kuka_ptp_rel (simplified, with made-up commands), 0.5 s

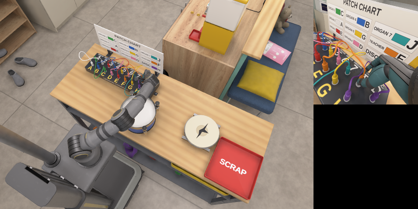R joints 44 61 52 70 -5 40 -24, 628 -10 99, -11 43 -90, 96 26 0, 10, tips 13 23 105, 13 55 105, 6 36 62. Torso joints 579. Base. Camera -6 -469 1259, 39 22 -89, 48 -87 0

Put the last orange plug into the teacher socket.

PTP_REL {A1 -7.74, A2 -10.88, A3 -9.72, A4 8.16, A5 -7.93, A6 -9.20, A7 7.47}
GRIP(0.1)
SET_thumb({thumb_x -0.3, thumb_y 7.1, thumb_z 0.3})
SET_index({index_x 0.9, index_y -6.2, index_z 0.0})
